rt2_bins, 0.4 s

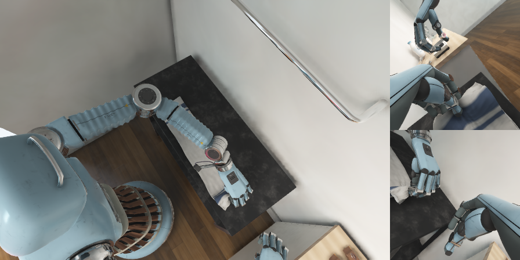R 454 -413 153, 0 0 -100, 87 48 0, 32, tips 16 65 127, 25 113 127, 7 114 127, -11 114 122, -28 116 107. L 497 -214 76, 0 0 -100, 0 100 0, 0, tips 16 -79 123, 24 -95 128, 6 -95 127, -11 -90 122, -28 -93 106. Camera 328 -191 1015, 20 29 -94, 83 -55 0

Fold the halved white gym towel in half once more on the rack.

0 128 128 128 128 128 128 180 128 128 128 128 128 128 128 128 128 128 128 128 128 128 128 129 151 152 128 128 128 255 128 128 128 128 128 128 128 128 128 128 128 128 128 128 128
